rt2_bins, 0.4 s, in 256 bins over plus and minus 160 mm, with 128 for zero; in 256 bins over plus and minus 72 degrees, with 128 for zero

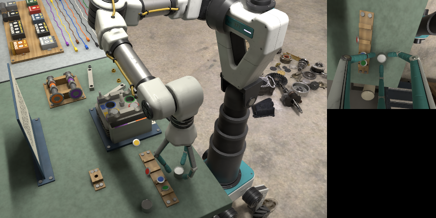R 407 150 30, 0 0 -100, -87 50 0, 43, tips 0 -28 199, 24 14 200, -24 14 199. Camera 760 571 777, -42 -60 -68, -82 57 0

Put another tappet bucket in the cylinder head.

0 128 128 127 128 128 128 196 128 130 128 127 127 129 130 127 128
